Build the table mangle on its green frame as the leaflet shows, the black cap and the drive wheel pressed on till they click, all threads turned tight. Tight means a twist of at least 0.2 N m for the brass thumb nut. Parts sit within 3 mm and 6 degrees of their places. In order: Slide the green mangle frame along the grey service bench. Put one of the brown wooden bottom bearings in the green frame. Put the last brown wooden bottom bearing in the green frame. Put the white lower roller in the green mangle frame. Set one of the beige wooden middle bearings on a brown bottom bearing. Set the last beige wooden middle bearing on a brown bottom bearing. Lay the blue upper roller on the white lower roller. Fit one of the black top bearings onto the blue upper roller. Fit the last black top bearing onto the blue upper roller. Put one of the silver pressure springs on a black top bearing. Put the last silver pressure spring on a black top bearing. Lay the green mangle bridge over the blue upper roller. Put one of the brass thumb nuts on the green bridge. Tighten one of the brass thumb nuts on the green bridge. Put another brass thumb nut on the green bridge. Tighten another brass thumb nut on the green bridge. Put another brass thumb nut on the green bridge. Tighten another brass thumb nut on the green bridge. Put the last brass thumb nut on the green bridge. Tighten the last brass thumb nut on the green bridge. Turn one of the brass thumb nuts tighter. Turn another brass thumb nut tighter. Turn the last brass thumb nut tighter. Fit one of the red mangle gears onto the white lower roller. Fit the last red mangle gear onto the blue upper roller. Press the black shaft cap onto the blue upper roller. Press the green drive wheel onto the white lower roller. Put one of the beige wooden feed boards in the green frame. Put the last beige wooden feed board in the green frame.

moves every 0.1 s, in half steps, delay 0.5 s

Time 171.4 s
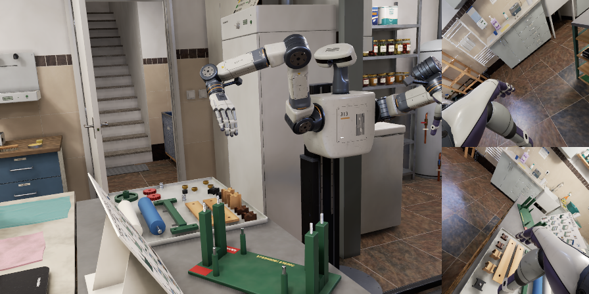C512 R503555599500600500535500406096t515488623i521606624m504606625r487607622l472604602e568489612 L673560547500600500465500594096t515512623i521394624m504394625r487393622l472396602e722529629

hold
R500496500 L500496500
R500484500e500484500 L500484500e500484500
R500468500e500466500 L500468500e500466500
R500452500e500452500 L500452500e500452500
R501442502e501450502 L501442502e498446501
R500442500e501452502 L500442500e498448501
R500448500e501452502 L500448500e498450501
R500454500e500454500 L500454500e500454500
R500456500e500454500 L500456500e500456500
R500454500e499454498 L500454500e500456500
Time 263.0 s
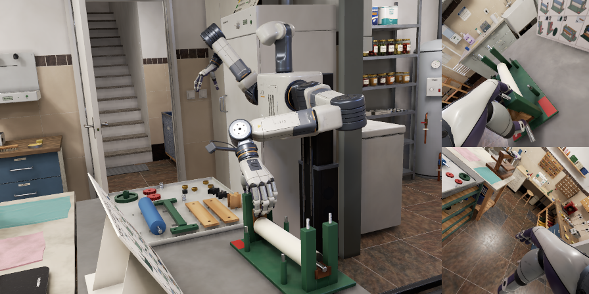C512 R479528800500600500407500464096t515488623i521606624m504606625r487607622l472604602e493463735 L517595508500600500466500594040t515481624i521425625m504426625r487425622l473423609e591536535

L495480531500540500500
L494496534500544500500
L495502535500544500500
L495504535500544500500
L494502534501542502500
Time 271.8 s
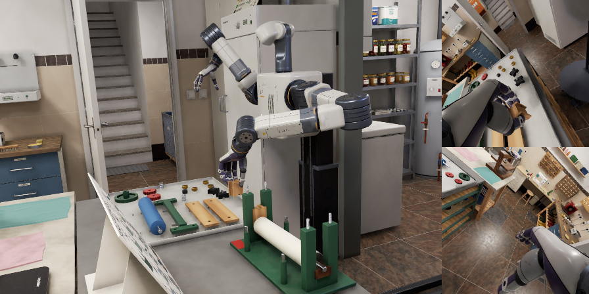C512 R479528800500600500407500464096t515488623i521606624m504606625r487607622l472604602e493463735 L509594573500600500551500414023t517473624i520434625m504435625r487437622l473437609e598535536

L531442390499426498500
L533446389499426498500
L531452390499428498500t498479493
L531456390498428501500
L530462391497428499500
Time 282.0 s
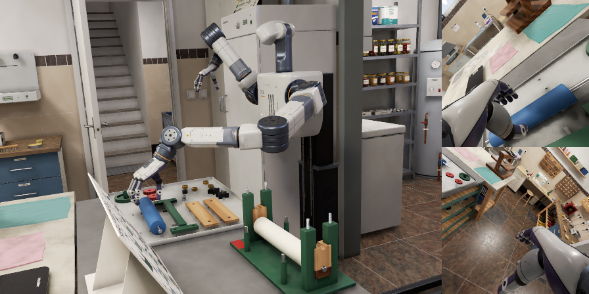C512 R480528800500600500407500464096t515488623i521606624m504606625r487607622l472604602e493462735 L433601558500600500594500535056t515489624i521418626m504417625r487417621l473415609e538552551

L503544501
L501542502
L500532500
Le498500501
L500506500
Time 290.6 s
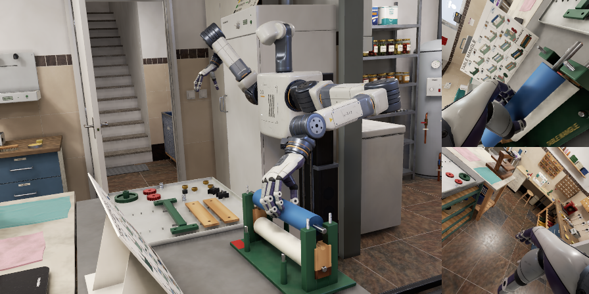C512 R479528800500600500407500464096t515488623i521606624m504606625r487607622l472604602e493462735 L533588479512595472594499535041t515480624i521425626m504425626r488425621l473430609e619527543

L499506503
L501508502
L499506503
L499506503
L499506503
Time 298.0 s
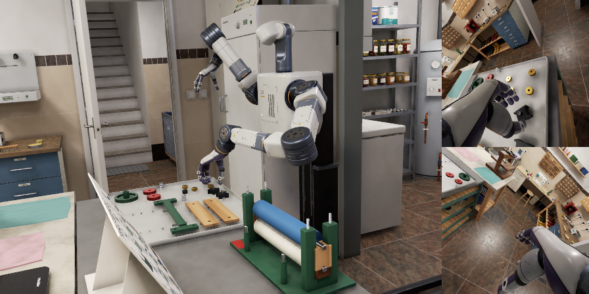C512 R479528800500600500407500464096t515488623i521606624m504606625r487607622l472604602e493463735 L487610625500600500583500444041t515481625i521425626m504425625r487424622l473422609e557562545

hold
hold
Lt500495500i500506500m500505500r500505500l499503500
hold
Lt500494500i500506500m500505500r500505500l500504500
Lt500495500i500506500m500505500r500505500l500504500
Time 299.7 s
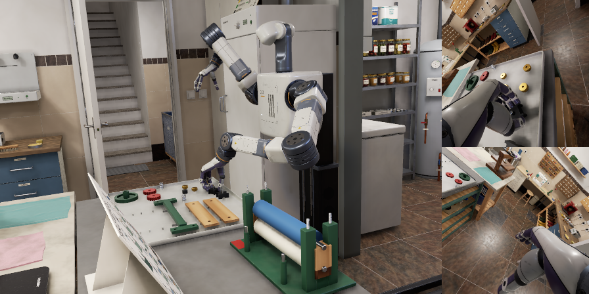C512 R479528800500600500407500464096t515488623i521606624m504606625r487607622l472604602e493462735 L487617625500600500583500444025t516475624i521435625m504435625r487437622l472437610e558566546

hold
L501462495502498499500
L504426486502492499500
L508414466500478500500t499478493m501505498r501504499
L516434447500466500500
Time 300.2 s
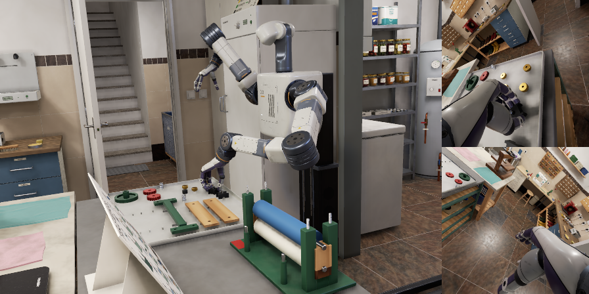C512 R479528800500600500407500464096t515488623i521606624m504606625r487607622l472604602e493462735 L487617625500600500583500444023t516473624i521434626m503435625r487436622l472438609e558566546

L518448432500458500500
L519454429500458500500
L519458429500458500500
L517460430500456500500e547462482
L517462430499456498500
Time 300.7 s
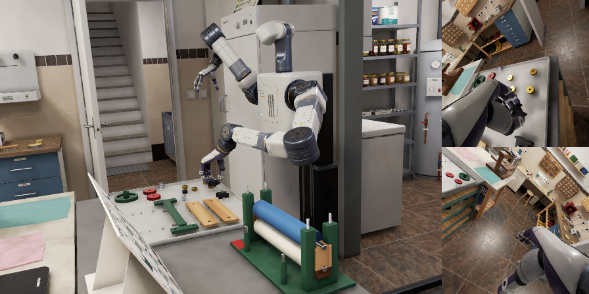C512 R479528800500600500407500464096t515488623i521606624m504606625r487607622l472604602e493462735 L488606623500600500586500449023t516473624i521434626m503435625r487437622l472438609e559561544

L517462430499458498500
L519464429499458498500t498478492
L519464429500456500500
L519464429500456500500
L517466430500456500500
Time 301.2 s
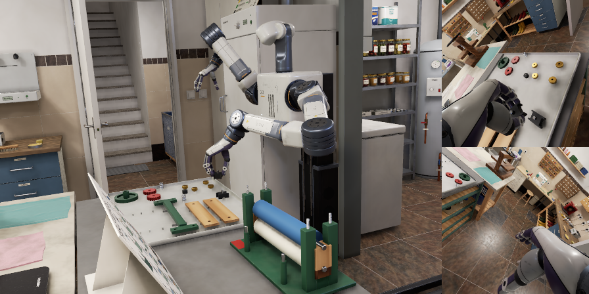C512 R479528800500600500407500464096t515488623i521606624m504606625r487607622l472604602e493462735 L492595606500600501598501482023t516473624i521434626m504435625r487436622l472438609e571553538

L517468430499458498500
L517470430499458498500
L519472429499458498500
L518472427498456501500
L519474429498456501500
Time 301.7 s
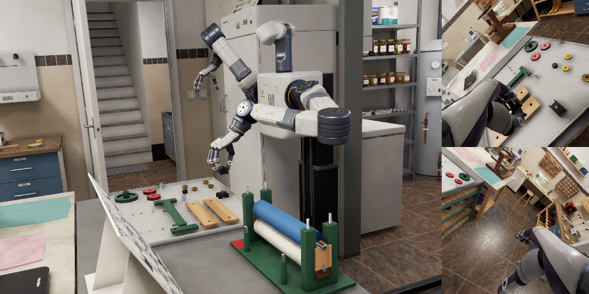C512 R479528800500600500407500464096t515488623i521606624m504606625r487607622l472604602e493462735 L496586589500600501598500518023t515473624i521435626m504435625r487436622l472438609e582546536

L519474429500456500500
L517476430499458498500
L517478430499458498500
L517478430500456500500
L519480429500456500500
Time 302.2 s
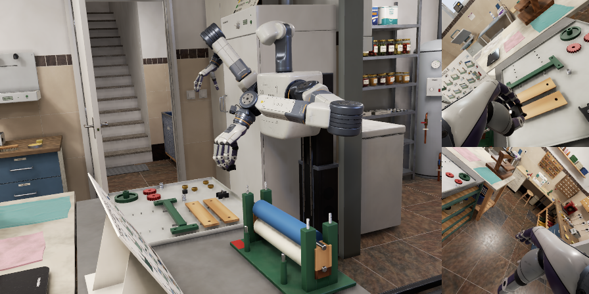C512 R479528800500600500407500464096t515488623i521606624m504606625r487607622l472604602e493462735 L501579572500600500586500551023t515473624i521435626m504435625r487436622l472438609e590540536

L519480429500456500500
L517482430499458498500t498478493r501506498
L517484430499458498500
L517486430499458498500
L519486429498456501500
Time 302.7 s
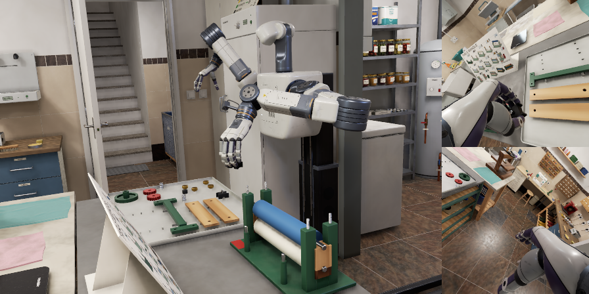C512 R479528800500600500407500464096t515488623i521606624m504606625r487607622l472604602e493462735 L505573555500600500562500578023t515473624i521435626m504435625r487436622l472438609e594537536

L519486429498456501500e495492499
L517488430500456500500
L517490430499458498500
L518492432499458498500
L517494430499458498500
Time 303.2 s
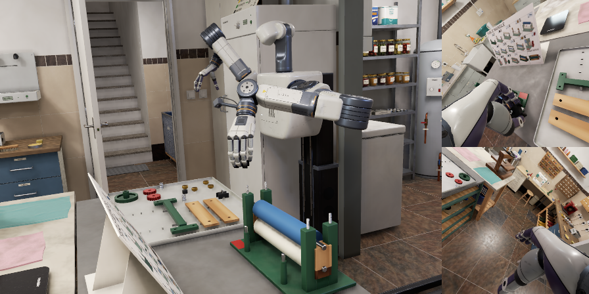C512 R479528800500600500407500464096t515488623i521606624m504606625r487607622l472604602e493462735 L509569539500600501534499594023t515473624i521435626m504435625r488436622l472438609e595536536

L519498429500456500500
L518508434498460501500
L513532454498472501500
L506550478499486498500
L503540494
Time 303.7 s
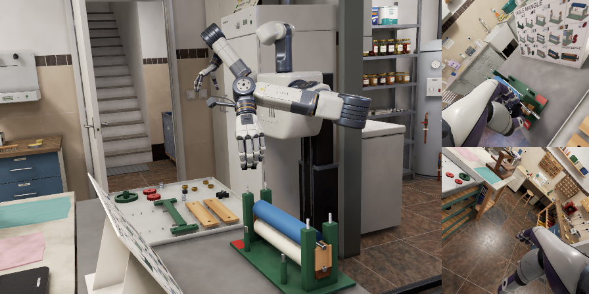C512 R479528800500600500407500464096t515488623i521606624m504606625r487607622l472604602e493463735 L514566521500600500495500600023t515473624i521435626m504435625r488436622l472438609e593536536

L502518499500498500500
L500502500
hold
hold
L502502499
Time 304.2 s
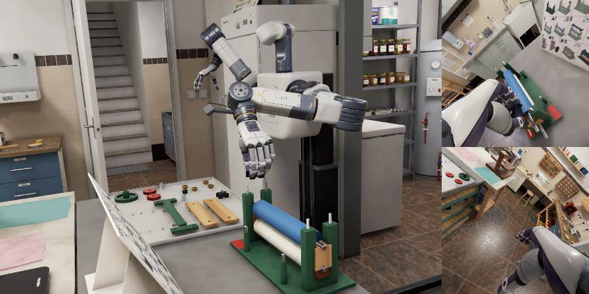C512 R479528800500600500407500464096t515488623i521606624m504606625r487607622l472604602e493463735 L517571508500600500468500595023t515473624i521435626m504435625r488436622l472438609e591538535

L502504499497498499500
L503508498496496498500t500478494m500504499r500506497
L502510499
L500512500
L500514500t500477493i500513496r501504498
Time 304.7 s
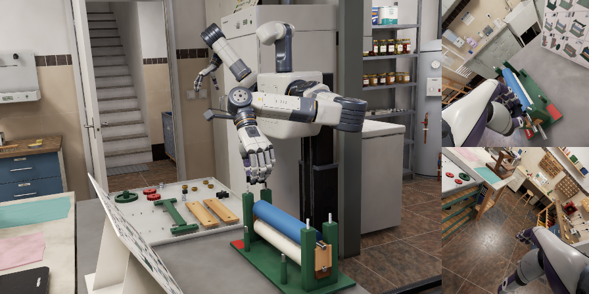C512 R479528800500600500407500464096t515488623i521606624m504606625r487607622l472604602e493463735 L517573508500600500467500594023t515473624i521435626m504435625r488436622l472438609e591538535

L500514500
L500512500
L500512500r500503499
L500512500
L500514500
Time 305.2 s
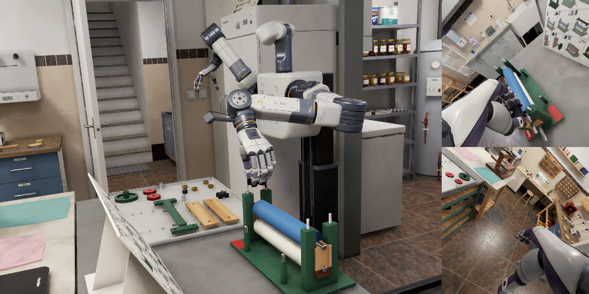C512 R479528800500600500407500464096t515488623i521606624m504606625r487607622l472604602e493463735 L517575507501600499466502594024t515474625i521435626m504435625r487437621l472438609e591539536

L500514500
L500512500
L500512500
L500512500
L500514500
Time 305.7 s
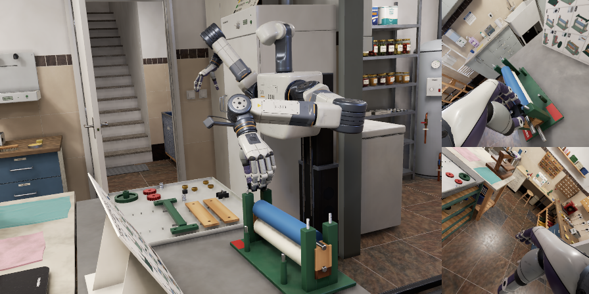C512 R479528800500600500407500464096t515488623i521606624m504606625r487607622l472604602e493463735 L517578507501600499466502594024t515474624i521435626m504435625r487436621l472438609e591539536

L500510500
L500506500
hold
hold
L499512498
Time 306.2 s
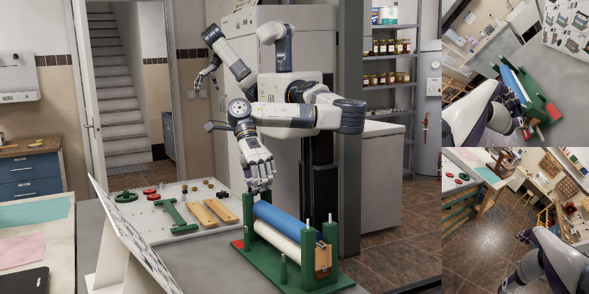C512 R479528800500600500407500464096t515488623i521606624m504606625r487607622l472604602e493463735 L517581507501600499465502594024t515474624i521435626m504435625r487436621l472438609e591540536

L499522498
L500520500
hold
hold
hold
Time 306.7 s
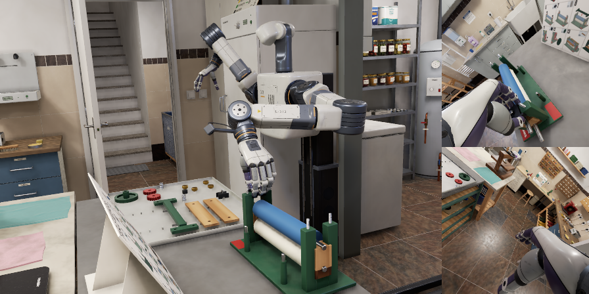C512 R479528800500600500407500464096t515488623i521606624m504606625r487607622l472604602e493463735 L517583507501600499465502594024t515474624i521435626m504435625r487436621l472438609e591540536

L499502498t500482495i500510497m500503499r500502499
Lt500494499i500503499m500501500r500501500
Lt500501500i500499500m500499500r500499500l500499500
Lt500503500i500497500m500497500r500497500l500496500
Lt500505500i500495500m500495500r500495500l500494500
L500500500t500508500i500490500m500491500r500491500l500489500
Lt500505500i500493500m500493500l500489500
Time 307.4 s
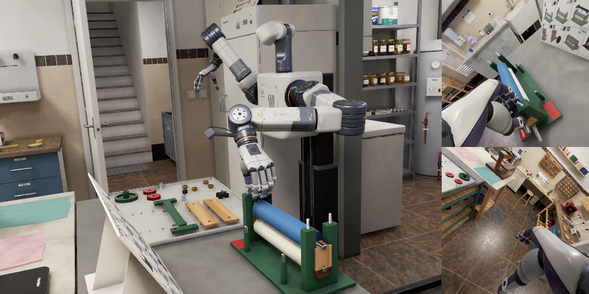C512 R479528800500600500407500464096t515488623i521606624m504606625r487607622l472604602e493463735 L517586507501600499465501594024t515474624i521435626m504435625r487436621l472438609e592540536

Lt500502500m500496500l500491500
hold
Li500501500
L500494500
L500460500
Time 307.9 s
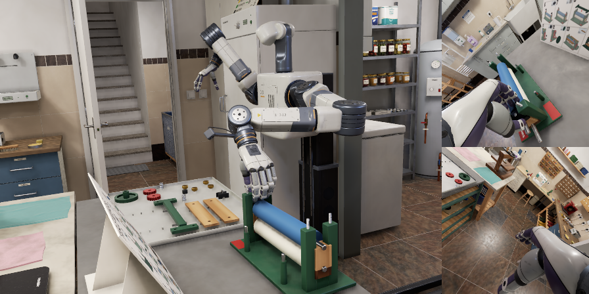C512 R479528800500600500407500464096t515488623i521606624m504606625r487607622l472604602e493463735 L517586507501600499466501594035t515479625i521429626m504429626r487430621l473432610e591541536

L499424503500502500500i500499500m500499500r501499500l500499500
L495406512501510502500
L493414525500520500500
L491444537500532500500
L491474544500540500500
L490494547502544499500
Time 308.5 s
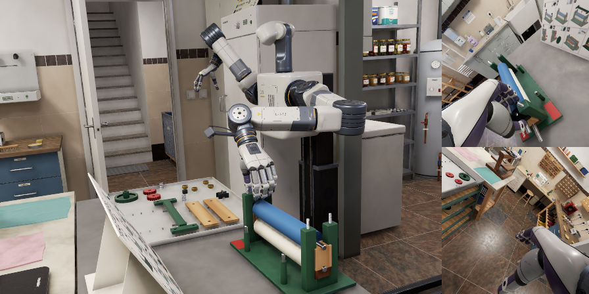C512 R479528800500600500407500464096t515488623i521606624m504606625r487607622l472604602e493463735 L517583507501600499466502594041t515481625i521426626m504425625r487426621l473423610e591540536

L490502547502542499500
L488502548500542500500
L487502549500542500500
L488502548500544500500
L488504548502544499500
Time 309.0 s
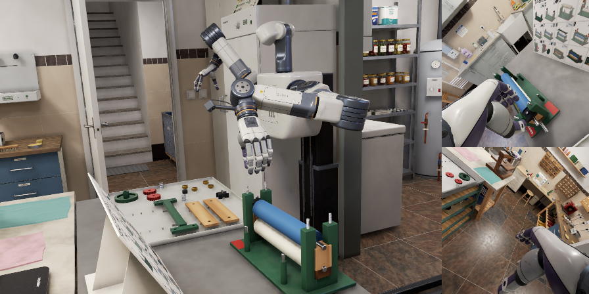C512 R479528800500600500407500464096t515488623i521606624m504606625r487607622l472604602e493463735 L516567514500600499484502599042t515481625i521425626m504424626r488425621l473422610e593537536

L490506547503544501500
L488506548501544502500
L488506548501542502500
L487506549500542500500
L488506548500544500500
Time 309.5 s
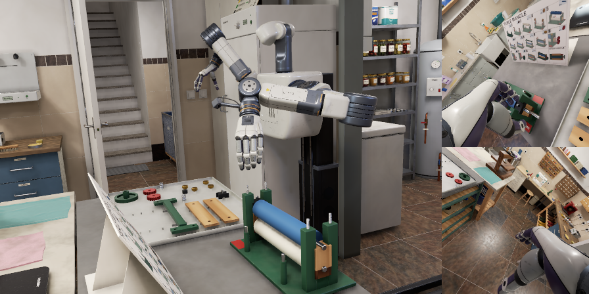C512 R479528800500600500407500464096t515488623i521606624m504606625r487607622l472604602e493463735 L513567525501600498520502598042t515481625i521425626m504424626r488425621l473422610e599535536

L488508548500544500500
L488508548502542499500
L488510548502542499500
L488510548501542502500
L488510548501544502500
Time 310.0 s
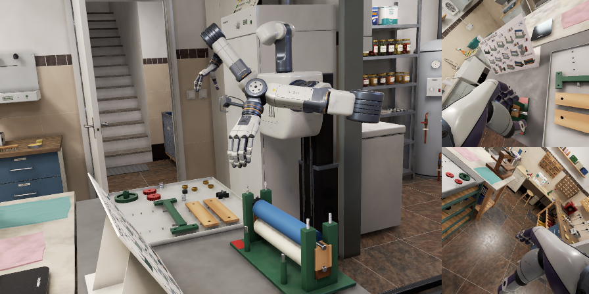C512 R480528800500600500407500464096t515488623i521606624m504606625r487607622l472604602e493463735 L510569537500600499553501585042t515481625i521425626m504424626r488425621l473422610e604533538

L488510548500544500500
L491510544500540500500
L494508529500526500500
L498504513
hold
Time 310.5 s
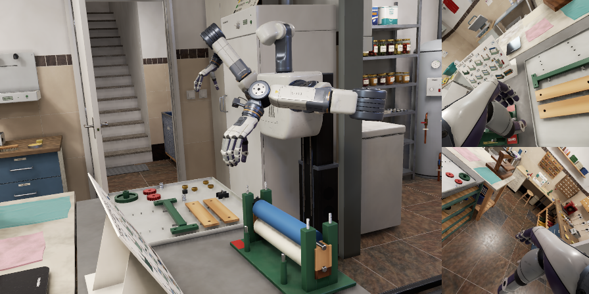C512 R479528800500600500407500464096t515488623i521606624m504606625r487607622l472604602e493463735 L508571548500600499580501561042t515481625i521425626m504424626r488425621l473422610e607532538

L500500500
hold
L496502509502510499500
L493508527502524499500
L490512543500538500500
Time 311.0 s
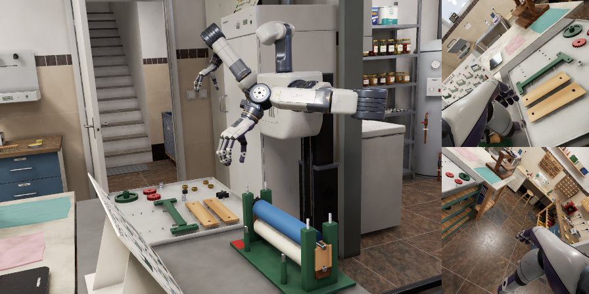C512 R479528800500600500407500464096t515488623i521606624m504606625r487607622l472604602e493463735 L506573557500600498593501538042t515481625i521425626m504424626r488425621l473422610e607532538

L488514548500542500500
L488514548500544500500
L488516548500544500500
L488516548500544500500
L488518548503544501500e480508493
L488518548503542501500e474506494
